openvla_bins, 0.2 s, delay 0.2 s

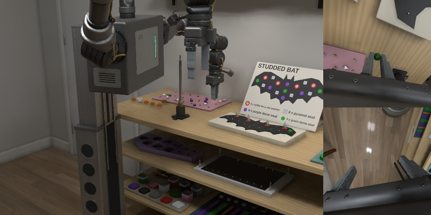R 102 -104 1113, 2 96 29, 38 -28 88, 110. L 280 -57 2139, 1 96 29, -61 24 -76, 17. Base. Camera 679, -2 -96 -29

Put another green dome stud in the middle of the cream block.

128 128 128 128 128 128 255 147 137 97 128 128 128 0 128 128 128
